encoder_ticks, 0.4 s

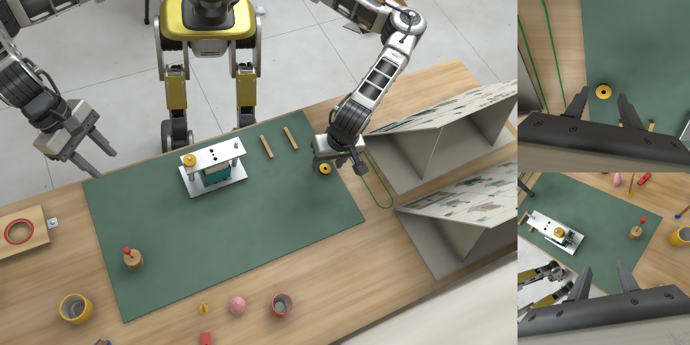R joints 92 58 -73 88 -74 81 -28, 524 -250 190, 27 45 -85, 86 -51 0, 44. L joints 90 48 -91 90 -90 89 46, 489 256 41, -1 0 -100, 8 -100 0, 52. Torso joints 325. Base. Camera 949 -64 959, -44 14 -89, 12 99 10
3100,2706,1221,3046,1202,2974,1732,44,3071,2600,1007,3071,1029,3058,2570,52,325,0,0,2048

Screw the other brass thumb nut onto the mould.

3100,2706,1220,3046,1202,2974,1732,43,3046,2601,999,3074,1009,3028,2578,52,325,0,0,2048
